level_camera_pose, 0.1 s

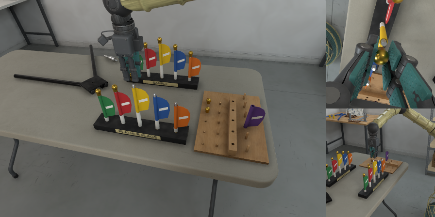R -123 364 593, 0 100 0, 25 0 97, 18. Camera 1394, -3 66 75, 100 5 0
R469591398500600500525500597018

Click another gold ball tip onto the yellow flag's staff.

R468593399502600500525499597000
